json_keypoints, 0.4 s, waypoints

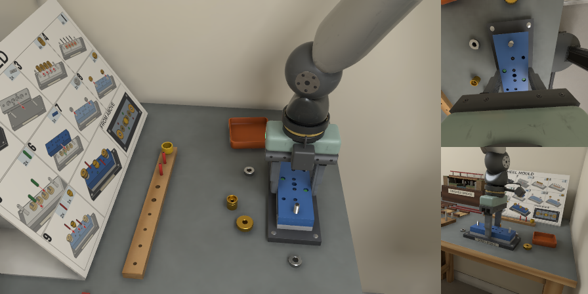R 464 -173 37, 0 0 -100, -100 0 0, 56. Base. Camera 546 321 532, 7 -76 -64, -100 -9 0
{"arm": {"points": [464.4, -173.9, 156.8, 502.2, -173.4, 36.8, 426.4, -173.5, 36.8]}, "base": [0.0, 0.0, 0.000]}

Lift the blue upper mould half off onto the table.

{"arm": {"points": [464.3, -173.8, 168.8, 497.2, -173.3, 48.8, 431.4, -173.4, 48.8]}, "base": [0.0, -0.1, 0.000]}
